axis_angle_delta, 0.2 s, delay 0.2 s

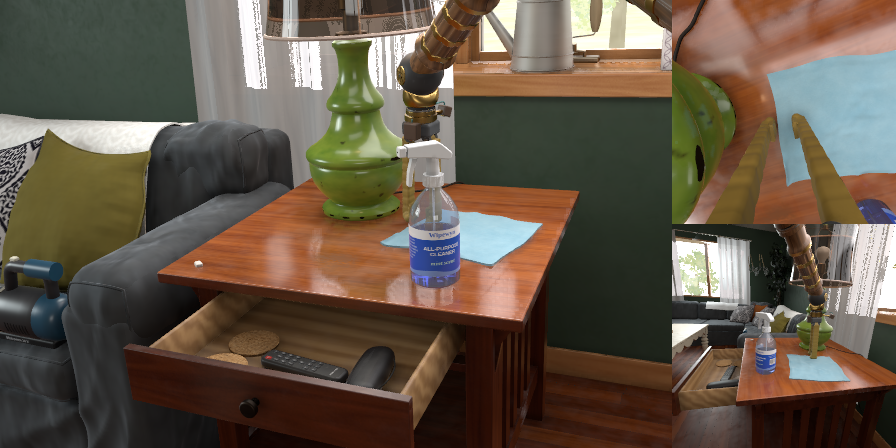R 834 771 659, 4 3 -100, -21 -98 -4, 33. Camera -645 274 1188, 85 41 -33, 41 -91 -7

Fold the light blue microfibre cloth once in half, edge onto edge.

position: 0.1 -0.1 -0.7; rotation: -0.98 0.20 0.00 2.0
